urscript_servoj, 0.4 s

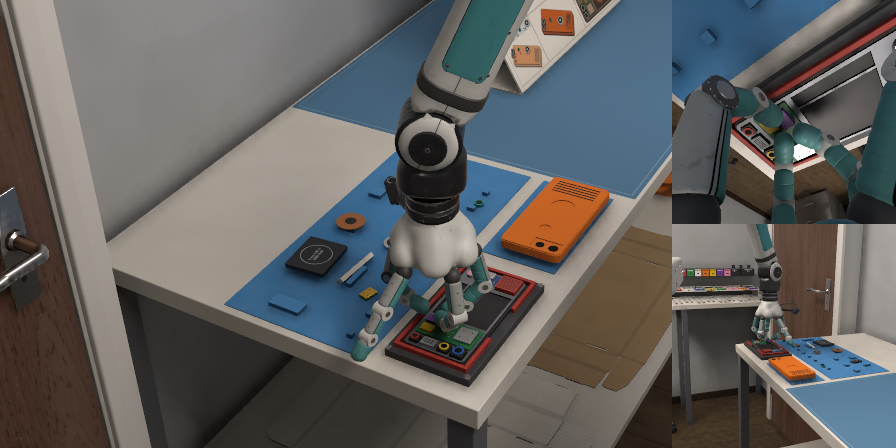R joints -35 49 108 0 24 -157, 460 282 28, 0 0 -100, -98 -22 0, 15, tips 0 -15 133, 113 -37 129, 9 13 133, -9 12 133, -113 -36 129. Torso joints 818. Base. Camera -211 1068 874, 60 -57 -57, -72 -69 -6
servoj([-0.6129, 0.8528, 1.8800, -0.0021, 0.4106, -2.7449])
rq_move(231)
set_thumb([0.000, -0.015, 0.133])
set_index([0.113, -0.037, 0.129])
set_middle([0.009, 0.013, 0.133])
set_ring([-0.009, 0.012, 0.133])
set_little([-0.113, -0.036, 0.129])
set_torso([0.818])
set_base([0.000, 0.000, 0.0000])

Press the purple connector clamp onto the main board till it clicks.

servoj([-0.6121, 0.8634, 1.8783, -0.0044, 0.3986, -2.7434])
rq_move(254)
set_thumb([0.000, -0.007, 0.133])
set_middle([0.005, 0.007, 0.133])
set_ring([-0.005, 0.006, 0.133])
set_little([-0.112, -0.036, 0.130])
